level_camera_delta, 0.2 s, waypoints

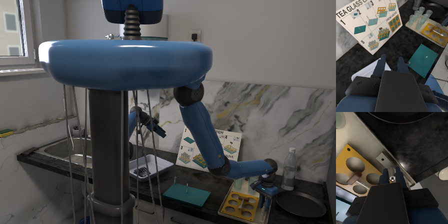R 504 766 1171, 0 100 0, 55 0 -83, 21. L -19 516 1556, 74 65 16, 9 13 -99, 35. Base. Camera 810, 0 23 97, 100 -2 0

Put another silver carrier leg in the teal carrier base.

R500500501500502499479 L501500501 B500501500
